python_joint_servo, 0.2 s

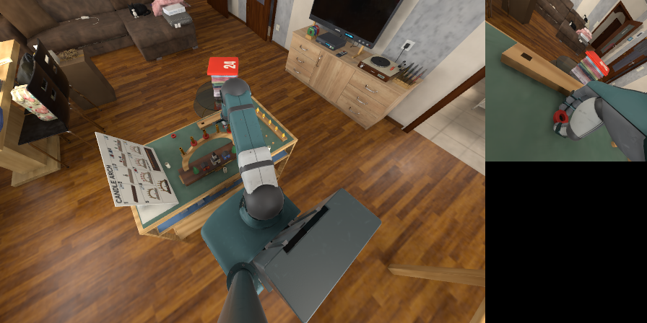R joints 25 66 83 -5 0, 659 -260 783, -1 1 -100, 91 -42 -1, 25, tips 15 28 124, 24 68 126, 7 67 125. Torso joints 689. Base. Camera -8 131 1624, 38 -31 -87, -63 -77 0
arm.servo_j([0.433, 1.153, 1.441, -0.086, 0.005])
arm.gripper.move(0.025)
arm.move_thumb(0.015, 0.028, 0.124)
arm.move_index(0.024, 0.068, 0.126)
arm.move_middle(0.007, 0.067, 0.125)
torso.move(0.689)
base.move(0.000, 0.000, 0.000)

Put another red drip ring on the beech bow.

arm.servo_j([0.428, 1.065, 1.533, -0.089, 0.002])
arm.gripper.move(0.010)
arm.move_thumb(0.016, 0.038, 0.121)
arm.move_index(0.023, 0.062, 0.124)
arm.move_middle(0.006, 0.062, 0.123)
base.move(0.000, 0.000, -0.001)
